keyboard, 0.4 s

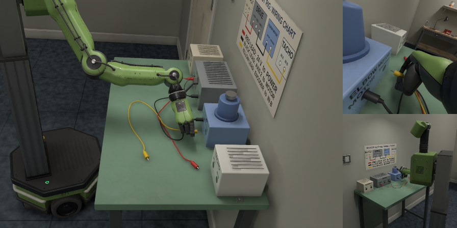R 149 823 979, 32 94 -7, 9 -11 -99, 3, tips 17 34 106, 18 58 107, 6 45 63, -10 43 56. Base. Camera 857, 5 60 80, 100 -9 0

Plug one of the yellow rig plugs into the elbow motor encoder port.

> d13 q3 x3
